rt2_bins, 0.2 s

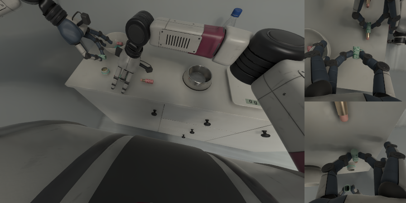R 544 211 29, -5 43 -90, -100 -1 5, 12, tips 0 -16 144, 23 77 146, 0 13 146, -23 77 146. L 582 317 101, 10 -43 -90, -99 0 -11, 12, tips 0 18 144, 23 -76 145, 0 -11 146, -23 -77 146. Camera 244 13 404, 45 9 -89, 20 -98 0

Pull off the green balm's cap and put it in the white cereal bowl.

0 128 128 123 128 128 128 255 128 120 132 128 128 128 128 142 135 128 128 128 163 129 130 136 109 130 254 128 127 127 128 127 128 128 130 126 128 128 128
